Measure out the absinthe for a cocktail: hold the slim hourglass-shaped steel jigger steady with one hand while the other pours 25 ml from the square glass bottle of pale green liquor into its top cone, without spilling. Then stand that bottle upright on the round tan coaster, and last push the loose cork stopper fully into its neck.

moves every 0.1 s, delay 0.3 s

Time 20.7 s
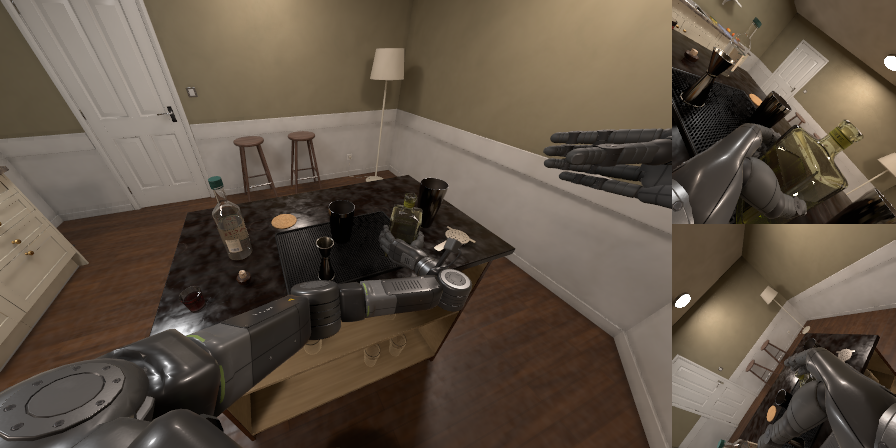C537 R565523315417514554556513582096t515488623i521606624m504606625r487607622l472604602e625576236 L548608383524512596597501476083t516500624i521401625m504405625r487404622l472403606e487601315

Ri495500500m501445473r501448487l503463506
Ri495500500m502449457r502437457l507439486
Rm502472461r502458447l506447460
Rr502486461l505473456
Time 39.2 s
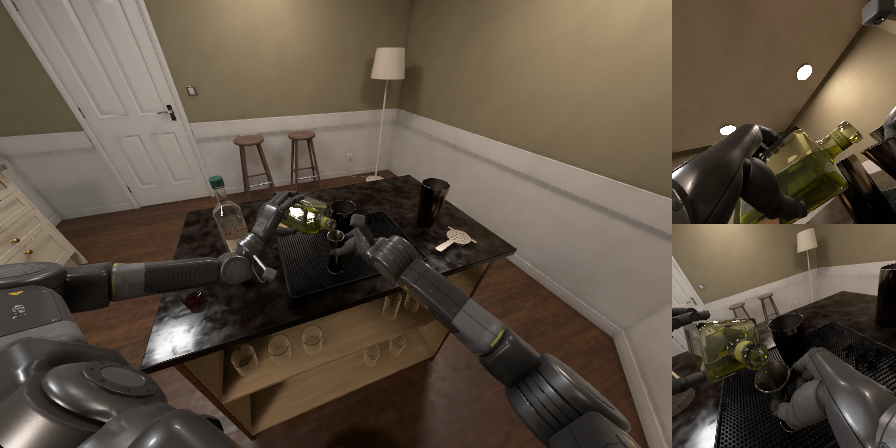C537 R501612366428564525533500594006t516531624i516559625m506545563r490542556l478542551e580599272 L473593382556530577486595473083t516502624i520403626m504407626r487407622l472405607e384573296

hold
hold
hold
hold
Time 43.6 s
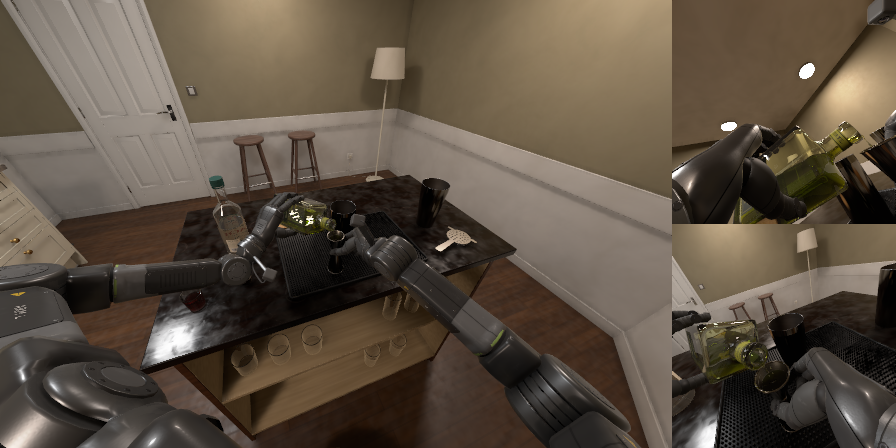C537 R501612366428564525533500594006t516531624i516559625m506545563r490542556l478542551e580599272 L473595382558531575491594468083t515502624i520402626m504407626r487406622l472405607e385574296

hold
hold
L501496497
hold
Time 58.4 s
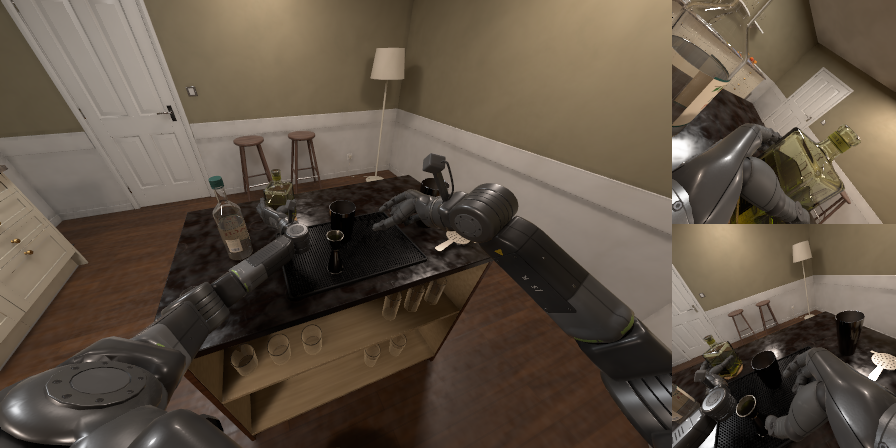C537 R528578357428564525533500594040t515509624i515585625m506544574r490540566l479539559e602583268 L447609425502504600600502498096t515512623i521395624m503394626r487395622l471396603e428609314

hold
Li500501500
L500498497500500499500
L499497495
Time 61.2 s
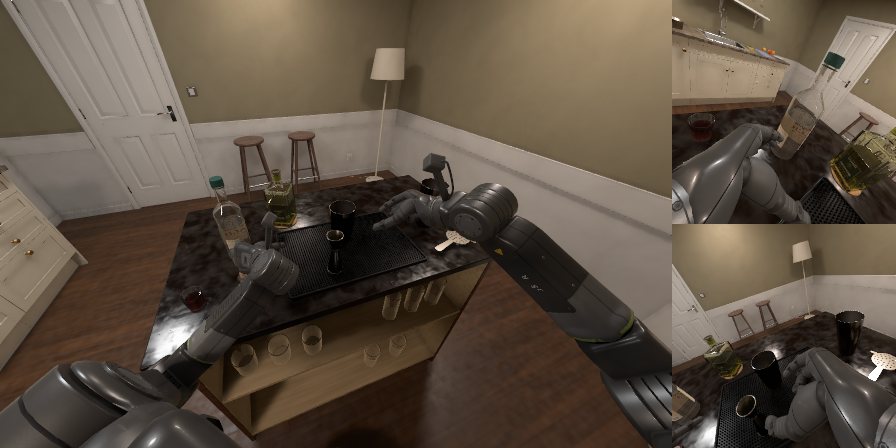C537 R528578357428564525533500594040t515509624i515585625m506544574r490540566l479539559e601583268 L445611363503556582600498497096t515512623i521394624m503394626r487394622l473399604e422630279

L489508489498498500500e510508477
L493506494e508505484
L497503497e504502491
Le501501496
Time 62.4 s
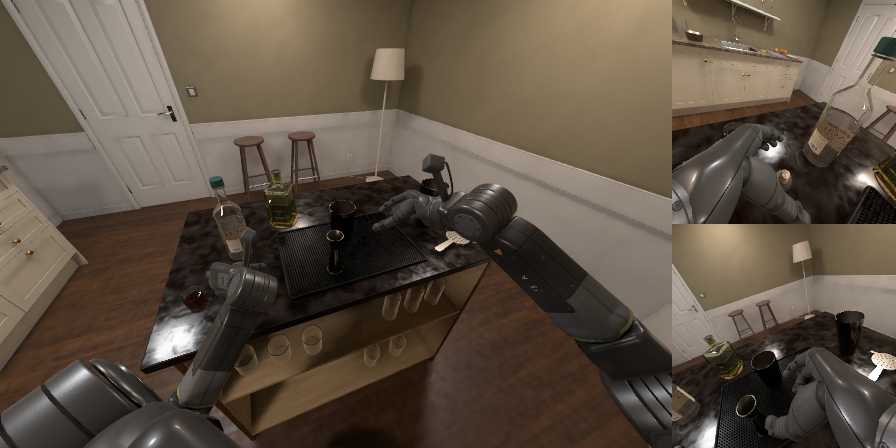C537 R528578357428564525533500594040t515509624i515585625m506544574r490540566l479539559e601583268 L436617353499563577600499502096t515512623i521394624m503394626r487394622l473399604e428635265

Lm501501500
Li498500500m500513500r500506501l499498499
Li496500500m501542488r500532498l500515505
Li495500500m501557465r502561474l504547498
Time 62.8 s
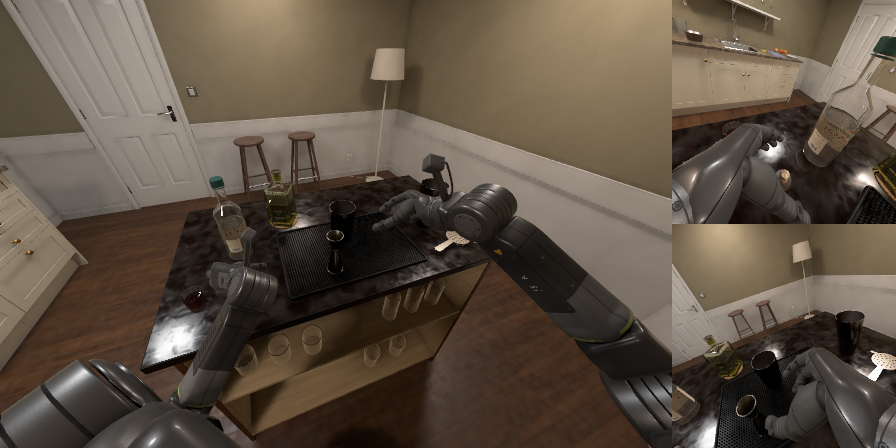C537 R528578357428564525533500594040t515509624i515585625m506544574r490540566l479539559e601583268 L436617353499563577600499502096t515512623i521394624m503394626r487394622l473399604e428635265

Li496500500m502543455r503555453l507561473
Lm501520465r503530450l504542453
Ll502513461
Lm501502493r500501489l500499481
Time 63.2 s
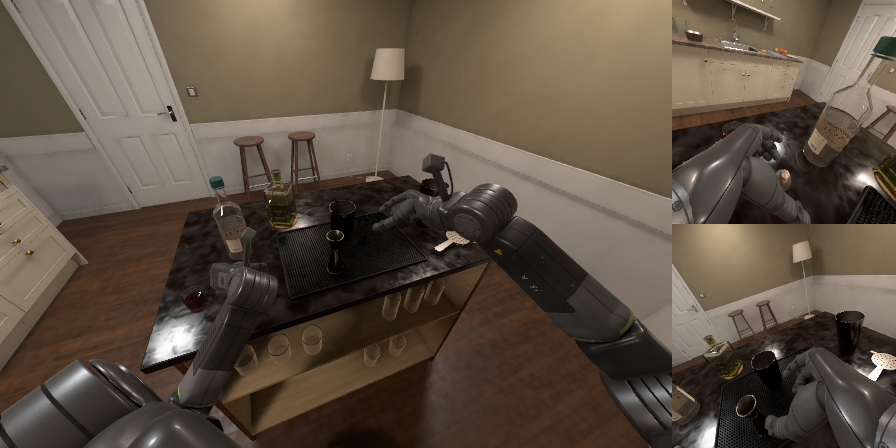C537 R528578357428564525533500594040t515509624i515585625m506544574r490540566l479539559e601583268 L436617353499563577600499502077t515512623i517394624m505446603r487444608l475434610e428635265

Lm500501496r500500496l501500493
Lm500500497
Ll500500498
Ll500500499
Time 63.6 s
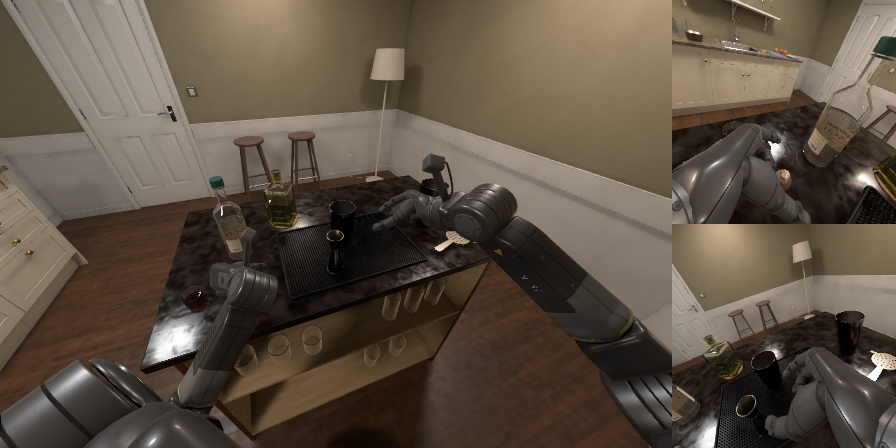C537 R528578357428564525533500594040t515509624i515585625m506544574r490540566l479539559e601583268 L436617353499563577600499502072t515512623i516394624m506456576r490460568l478461563e428635265

hold
hold
hold
L500502499t500498501i500508502e504502496
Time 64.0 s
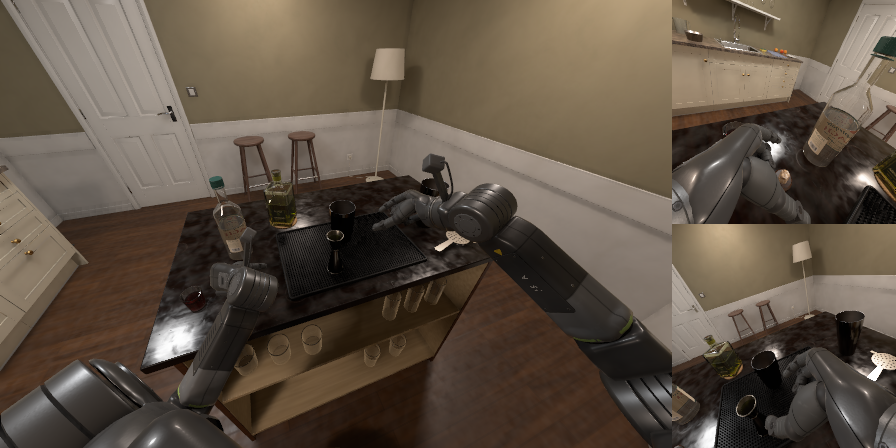C537 R528578357428564525533500594040t515509624i515585625m506544574r490540566l479539559e601583268 L436617353499563577600499502072t515512623i515394624m506456575r490460566l478461560e428635265

L500505500t500492502i500514502e508504492
L499510500500500501500t500489501i500516501e512506486
L498513501t500488501i500512500e514506482
L496518502501500501500t500489500i500504500e509504481
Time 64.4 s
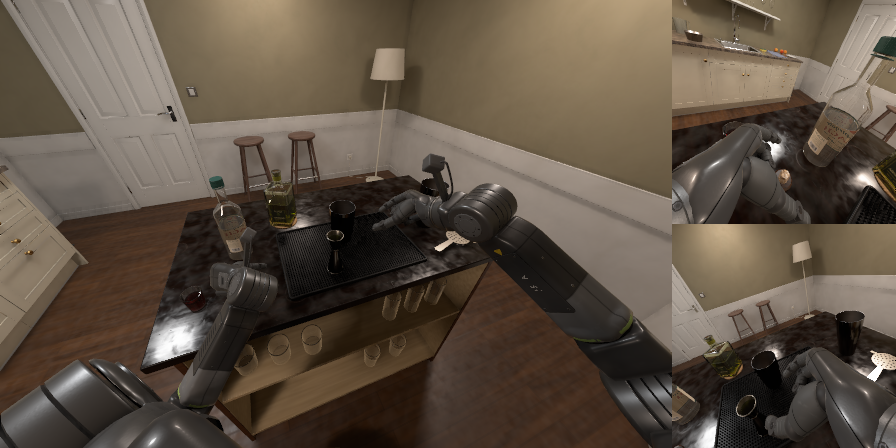C537 R528578357428564525533500594040t515509624i515585625m506544574r490540566l479539559e601583268 L435618353499563577600499502069t515511623i516399625m506456575r490460566l478461560e429636263

L497519502t500490500i500504500
L497520502t500495500i500508500m500500499l501500499
L498517501t499500500i500502500m501500500l501500500
L499513500500501501500t500501500i500501500
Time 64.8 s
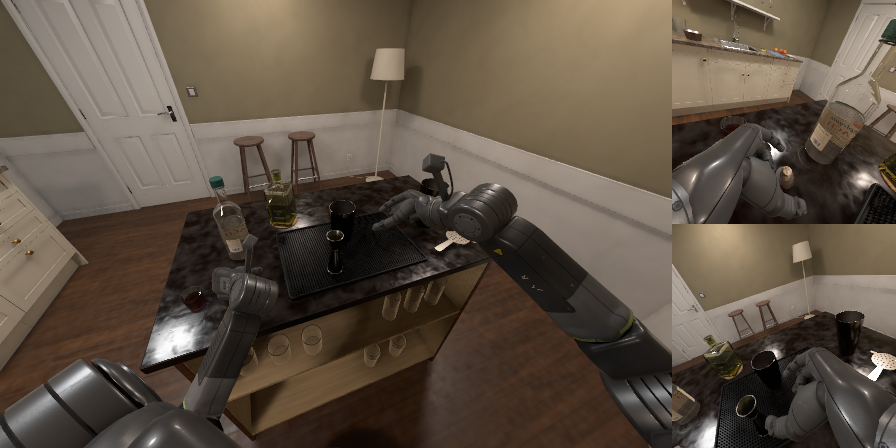C537 R528578357428564525533500594040t515509624i515585625m506544574r490540566l479539559e601583268 L434624355499563578600500501047t515497625i516413626m506456575r490460566l478461560e433638257

L500509499t500489499i500509499m500500499r500500499l500500499
L500505499t500500499i499499500m499500500r500501500l499500500
L500503499t500498500i499500500r500500501l500499500
Lt500503500i500494500r500500501l500500501
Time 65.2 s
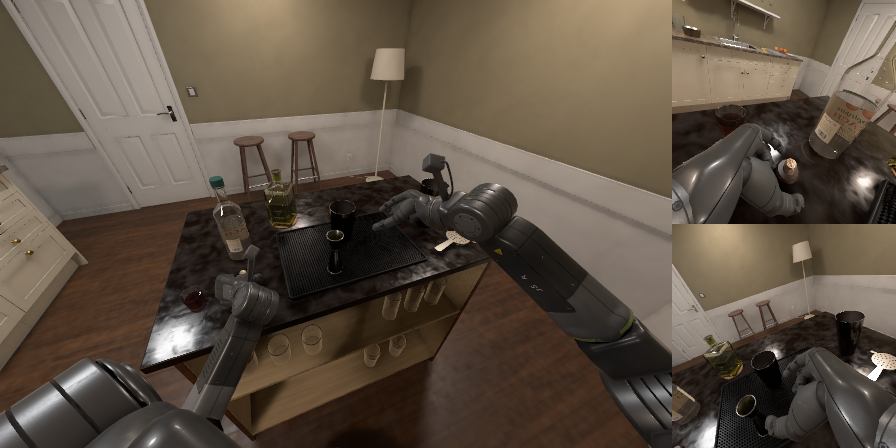C537 R528578357428564525533500594040t515509624i515585625m506544574r490540566l479539559e601583268 L433631355499563578600501501042t515494625i516417625m507456574r490460566l479461560e432637253

Li500497500
Lt500497500i500503500
Lt500494500i500505500
hold
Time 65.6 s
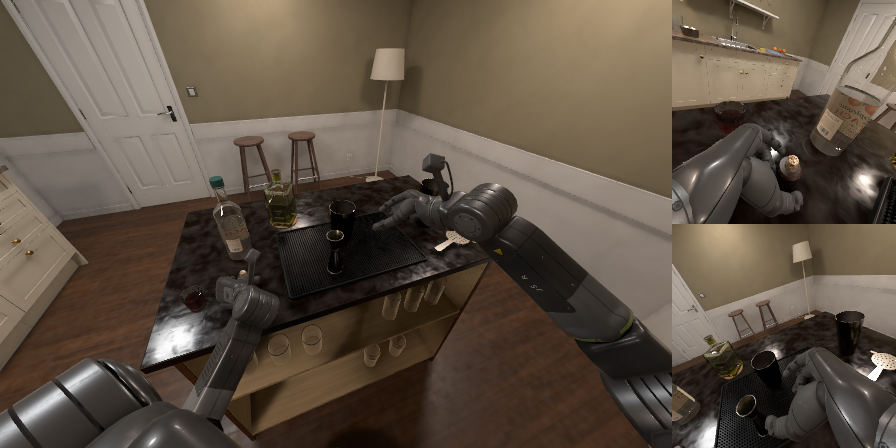C537 R528578357428564525533500594040t515509624i515585625m506544574r490540566l479539559e601583269 L433632355499563578600501501039t515491624i515417625m506456574r490460566l478461560e431637253

Lt500496500i500505500
Lt500497500i500505500
Lt500497500i500505500
Lt500496500i500505500
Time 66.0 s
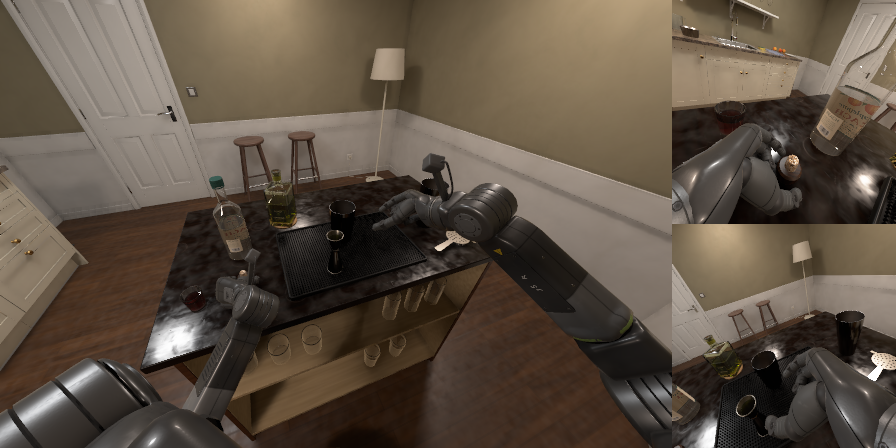C537 R528578357428564525533500594040t515509624i515585625m506544574r490540566l479539559e601583269 L433632355499563578600501501032t515486624i515421625m506456574r490460566l478461560e431637253

Lt500496500i500505500
Lt500496500i500505500
Lt500496500i500505500
Lt500496500i500505500
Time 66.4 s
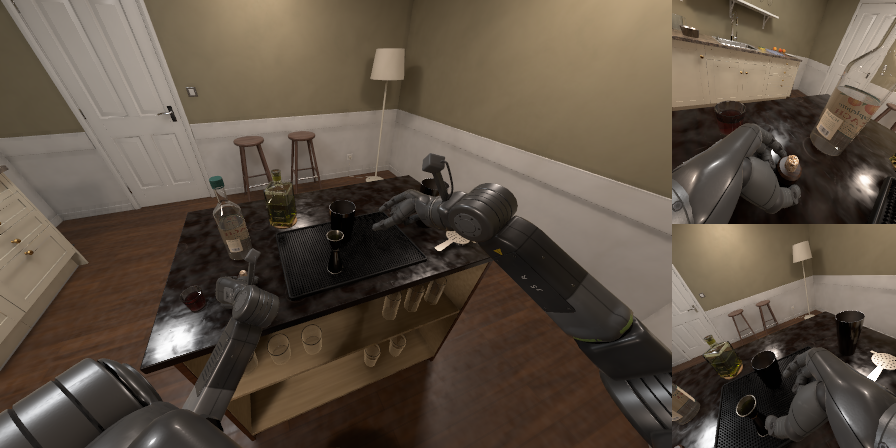C537 R528578357428564525533500594040t515509624i515585625m506544574r490540566l479539559e601583269 L433632355499563578600501501025t515482624i515427625m506456574r490460566l478461560e431637253

Lt500496499i500505499
Lt501485497i502515496m501500498r500500497l501500498
Lt502475493i503525492m501500497
Lt503472491i504527490m500500497r500500497l501499497
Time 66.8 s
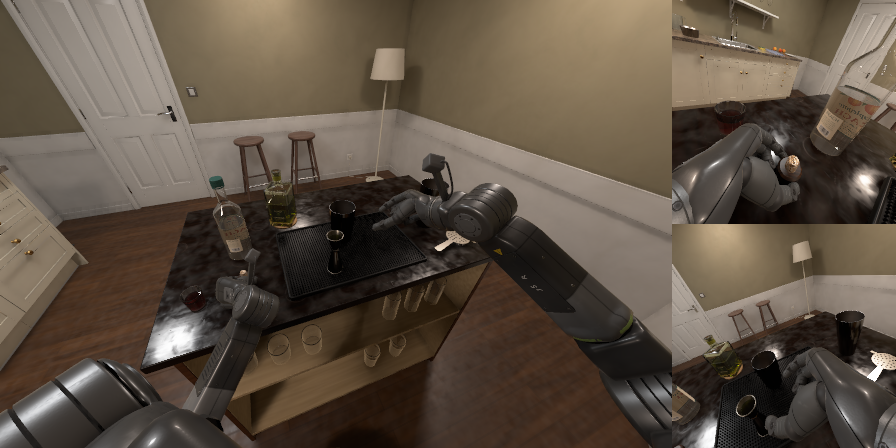C537 R528578357428564525533500594040t515509624i515585625m506544574r490540566l479539559e601583269 L433632355499563578600501501021t515479625i515430626m506456574r490460566l478461560e431637253

Lt502471491i504527490m500500497r500500497l501500497
L501499499i505527490m500500497r500500497l501500497
Lm500500497r500500497l500500498
Li504528490m500500497r500500497l500500498
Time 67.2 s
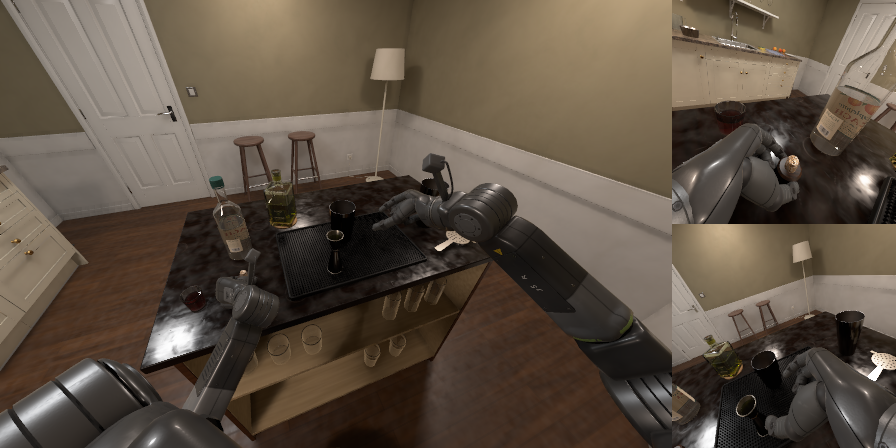C537 R528578357428564525533500594040t515509624i515585625m506544574r490540566l479539559e601583268 L433632355499563578600501500018t515477624i515432625m506456571r490460563l479460557e431637253

hold
L501497499t504472491m500500497r500499497l500499498
L501494499
L501489500m500500497l500499498
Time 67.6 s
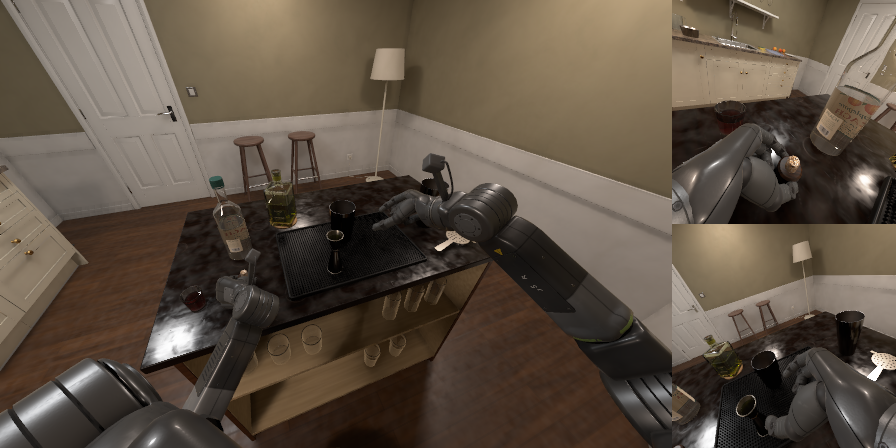C537 R528578357428564525533500594040t515509624i515585625m506544574r490540566l479539559e601583268 L433632355499563578600501501018t514477624i515432625m506456567r490460560l479461554e431637253

L500483500500500501500
L501478501500501503500m500499498r500499499l500499499
L503474502499502506500
L505472503499504510500
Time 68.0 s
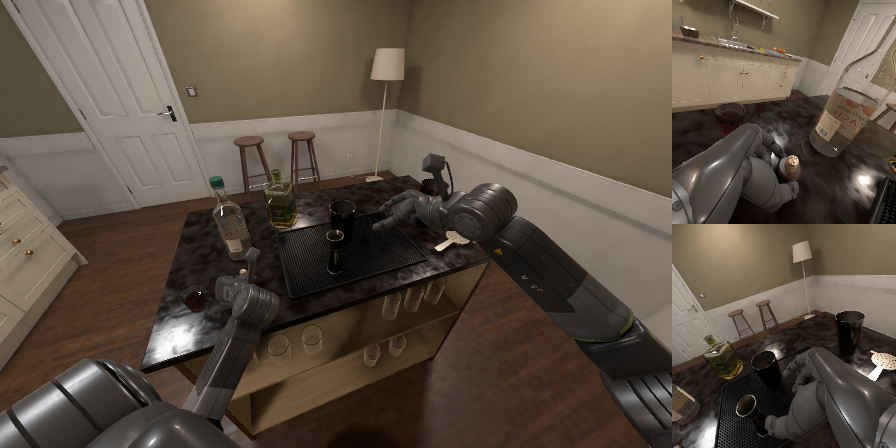C537 R528578357428564525533500594040t515509624i515585625m506544574r490540566l479539559e601583269 L434630355499563578600501500018t515477624i515432625m507456564r490459557l478459552e432637255

L506473504499505513500r499499499
L507474505499506515500
L508475507499507517500
L508475507498508518500
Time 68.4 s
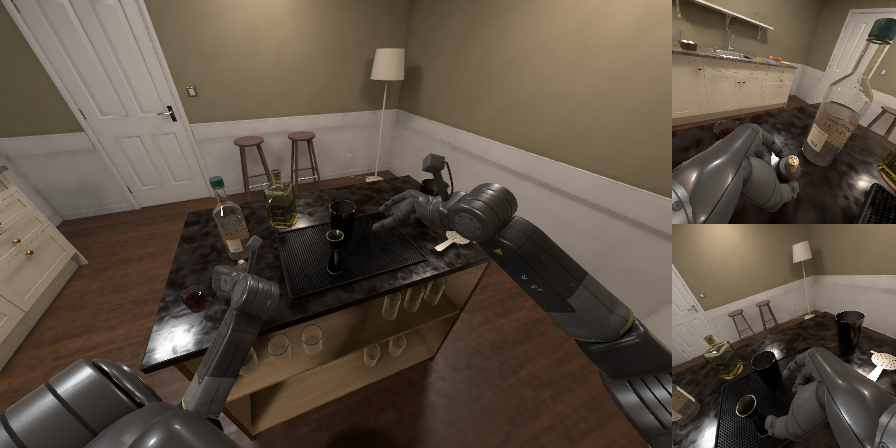C537 R528578357428564525533500594040t515509624i515585625m506544574r490540566l479539559e601583269 L434620356496564577599511496018t515477624i515432625m507455563r490458557l478459551e430636262

L508476507498508519500
L508476507498508519500
L508476507499508519500
L509477506499508518500e482488518
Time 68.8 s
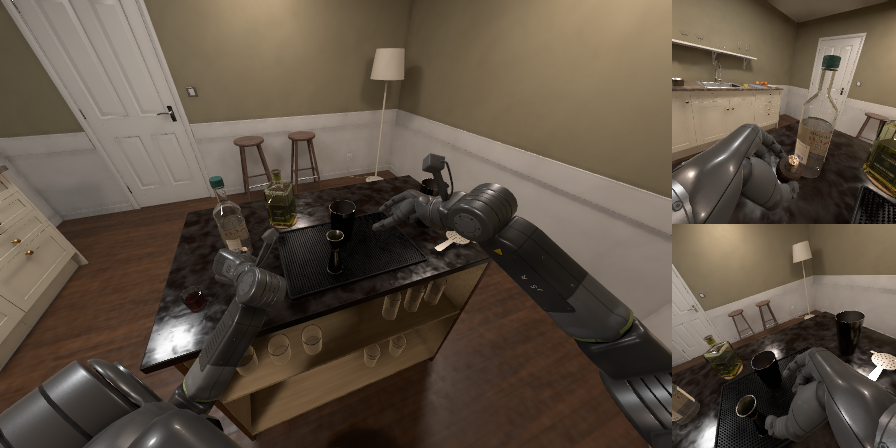C537 R528578357428564525533500594040t515509624i515585625m506544574r490540566l479539559e601583268 L437610359488564576593534486018t515477624i515432625m507455563r490458556l478458551e425634270

L509476506498508519500
L508476506498508519500
L508476507498508519500
L508476506499508518500
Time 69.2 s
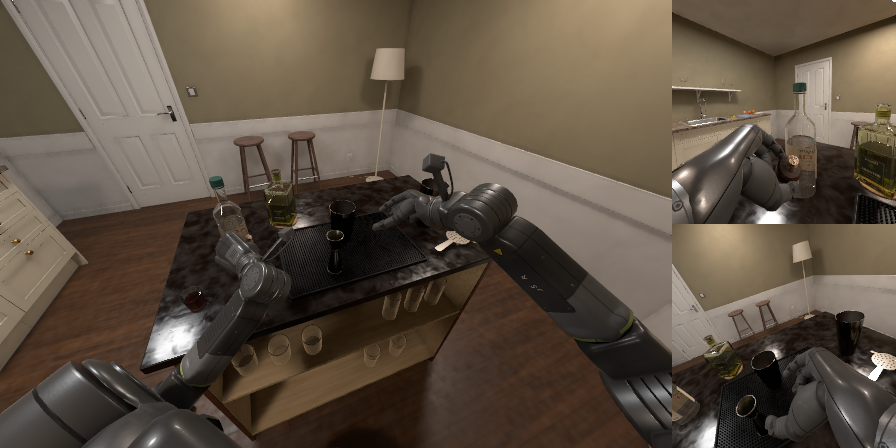C537 R528578357428564525533500594040t515509624i515585625m506544574r490540566l479539559e601583268 L440601362480561577579556476018t515477624i515432625m507455563r490458556l478458551e418629278

L508476506499508518500
L509475507498507519500
L509475510498505519500
L509474513499503519500
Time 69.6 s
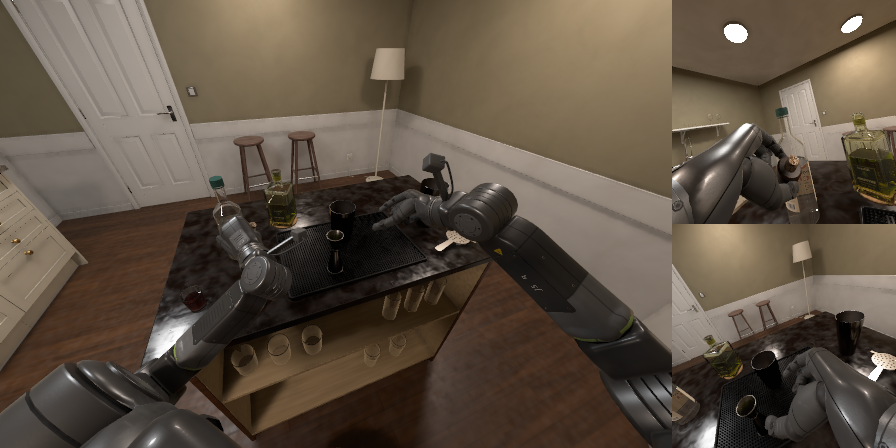C537 R528578357428564525533500594040t515509624i515585625m506544574r490540566l479539559e602583268 L442592366473557577559574467018t515477624i515432625m507455563r490458556l478458551e413623284

L508474516500501518500
L508473519501498518500t501472491r500499500
L508471521501495519500
L509471523501493519500
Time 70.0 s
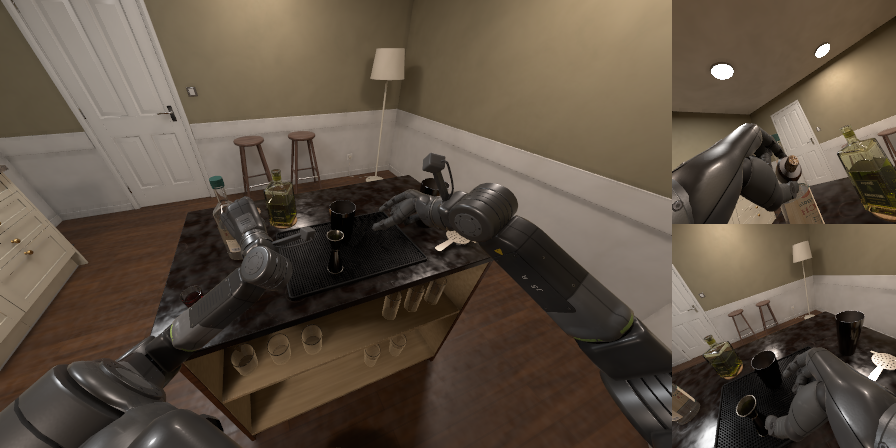C537 R528578357428564525533500594040t515509624i515585625m506544574r490540566l479539559e602583268 L445582371463550578535585462018t515477624i515432625m507455563r490458556l478458551e411617293

L508470523502493519500
L508470524502493519500
L507471524502493519500
L508473524502494519500
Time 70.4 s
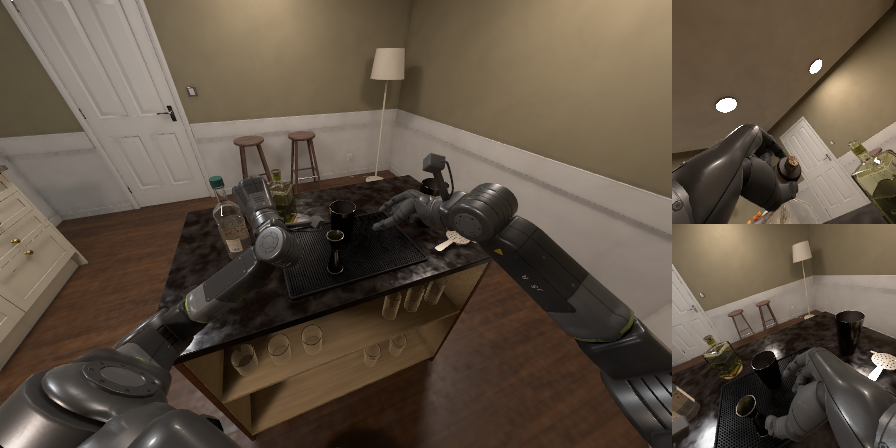C537 R528578357428564525533500594040t515509624i515585625m506544574r490540566l479539559e602583268 L448570380445538575515592464018t514477624i515432625m507455563r490457556l478458551e416611305

L507475523501494519500
L506479521500495519500
L505484520500495519500
L504492518499496519500
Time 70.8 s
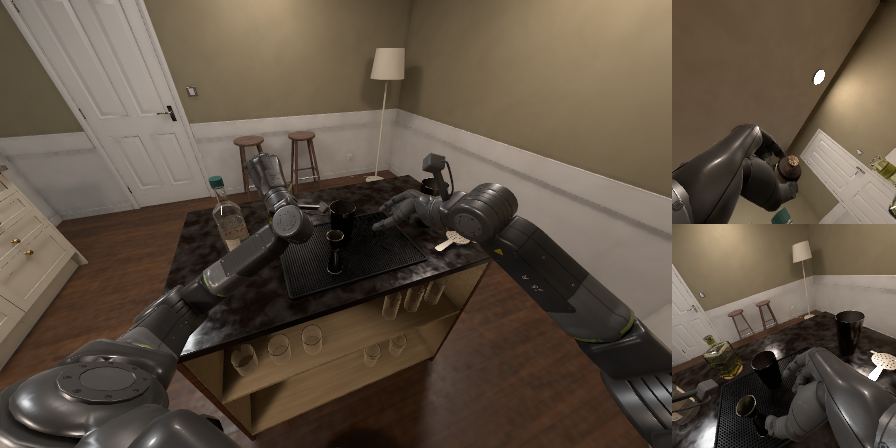C537 R528578357428564525533500594040t515509624i515585625m506544574r490540566l479539559e601583268 L450559390430520569493594466018t514477624i515432625m507455563r490457556l478458551e420605313

L503498516498497519500
L502503515496498520500
L502506514496498520500
L502508513495497519500
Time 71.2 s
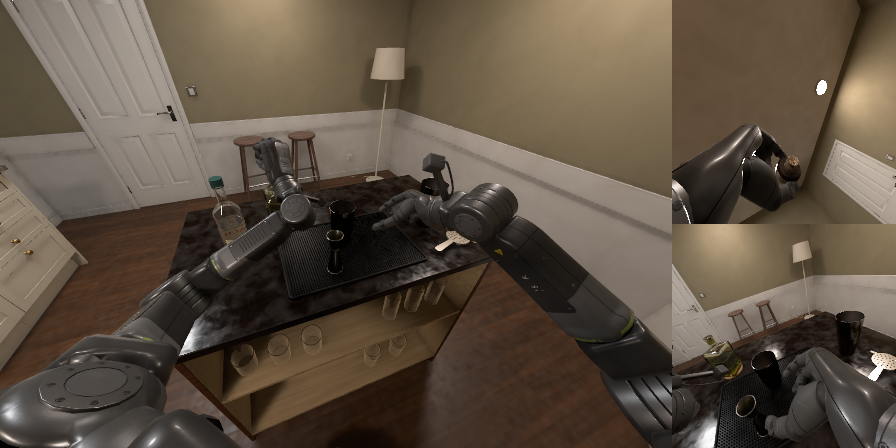C537 R528578357428564525533500594040t515509624i515585625m506544574r490540566l479539559e601583268 L451553398423501564471589464018t514477624i515432625m507455563r490457556l478458551e420600316

L502508513495497519500e490490500
L501507513495498520500
L501507513496498520500
L501508513495498519500
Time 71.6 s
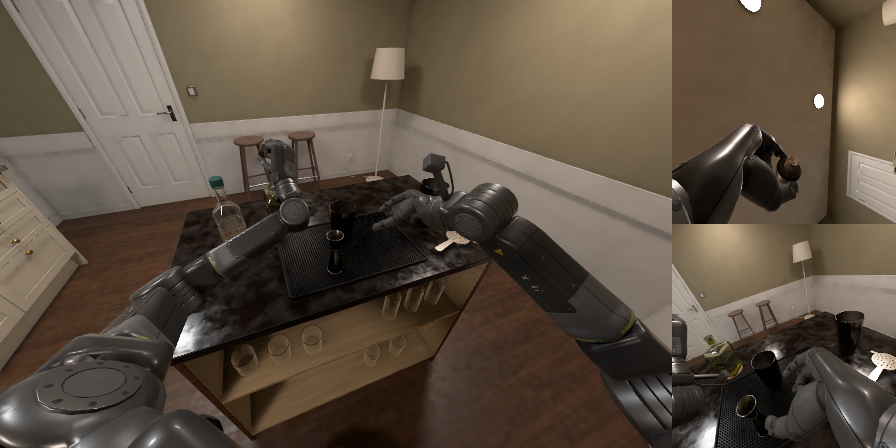C537 R528578357428564525533500594040t515509624i515585625m506544574r490540566l479539559e602583268 L452556404423484561450575457018t514477624i515432625m507455563r490457556l478458551e416597316

L501508513495498519500
L500507513495498519500
L500507513496497520500
L501507513496497520500
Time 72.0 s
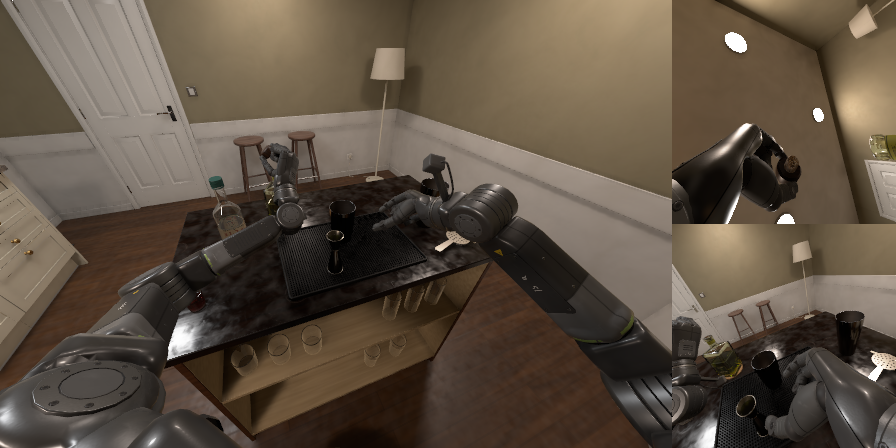C537 R528578357428564525533500594040t515509624i515585625m506544574r490540566l479539559e602583268 L453559410427467560433556450018t514477624i515432625m507455563r490457556l478458551e413594316

L501507513495497520500
L500507513495498519500
L499507513495498518500
L499508513496498517500
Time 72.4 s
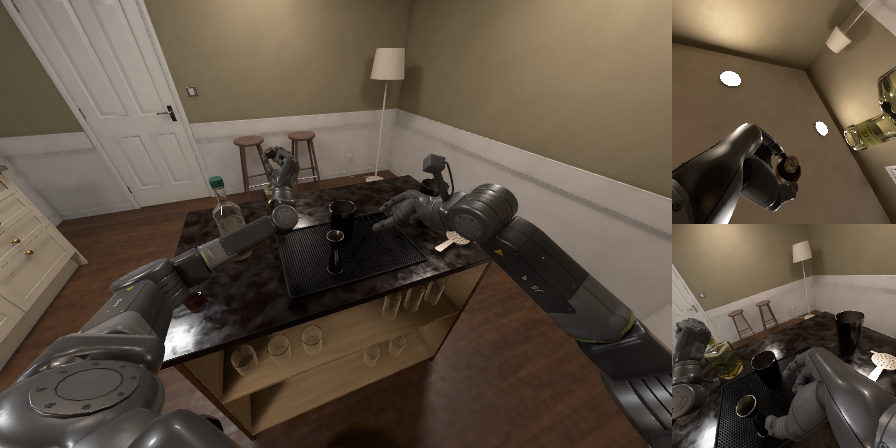C537 R528578357428564525533500594040t515509624i515585625m506544574r490540566l479539559e602583268 L453562416436451560423532445018t514477624i515432625m507455563r490457556l478458551e411592316

L497508513496498514500
L496510513497499511500
L494510512498499507500
L494511511499500505500
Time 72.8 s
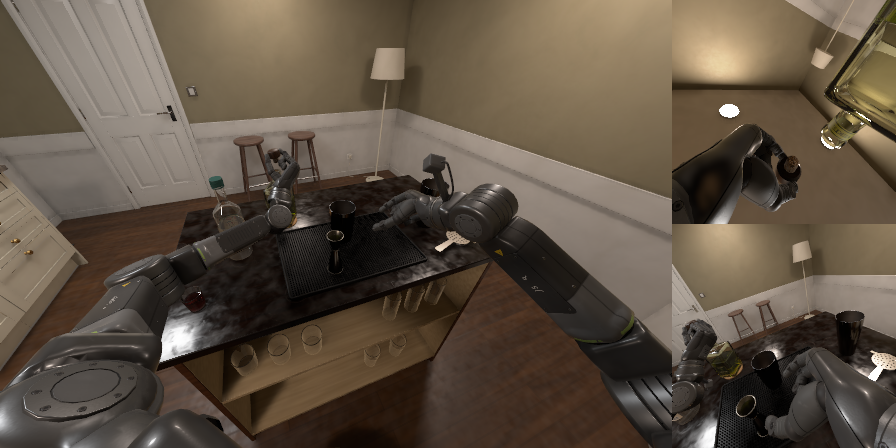C537 R528578357428564525533500594040t515509624i515585625m506544574r490540566l479539559e602583268 L453565422448441561420509441018t514477624i515432625m507455563r490457556l478458551e410590317

L494509509
L495507507
L496504504t503472491
L498501501
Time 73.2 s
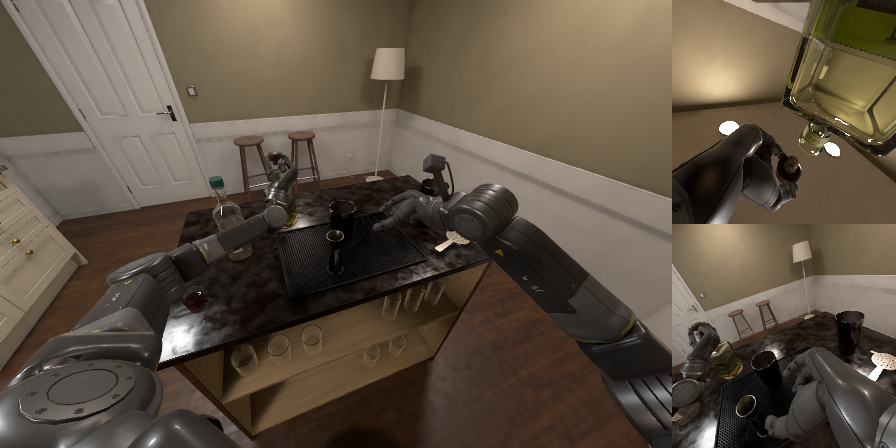C537 R528578357428564525533500594040t515509624i515585625m506544574r490540566l479539559e602583268 L450570428453437562420500440018t514477624i515432625m507455563r490457556l478458551e411590317

L500499499
hold
hold
hold
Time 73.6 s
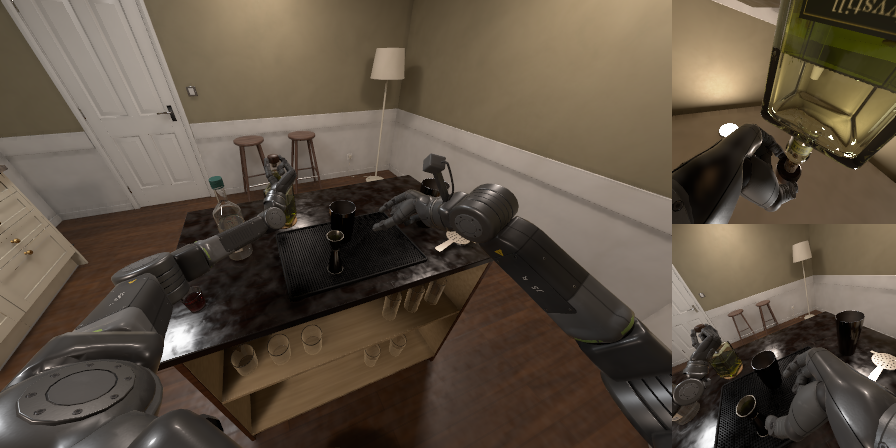C537 R528578357428564525533500594040t515509624i515585625m506544574r490540566l479539559e602583268 L449572430453438563420500440018t514477624i515432625m507455563r490457556l478458551e412590318

hold
L500498498
hold
hold
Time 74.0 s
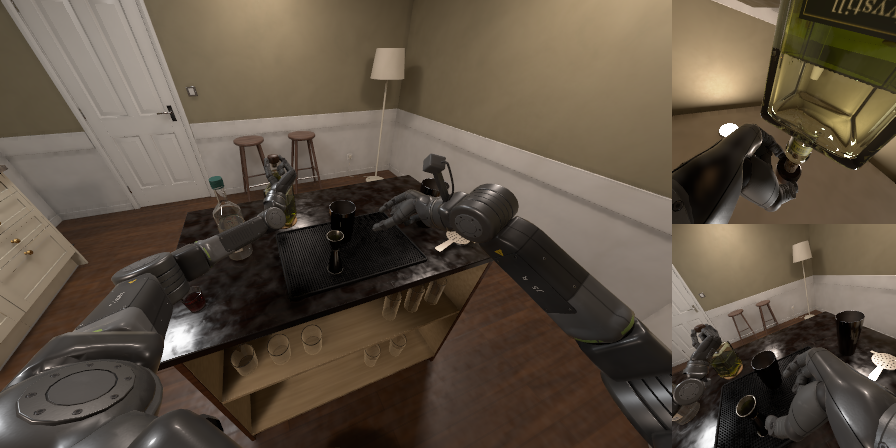C537 R528578357428564525533500594040t515509624i515585625m506544574r490540566l479539559e602583268 L449572430453438563420500440018t514477624i515432625m507455563r490457556l478458551e412590318

hold
L500500498500500499500
L500502498500500498500
L500503498499500498500
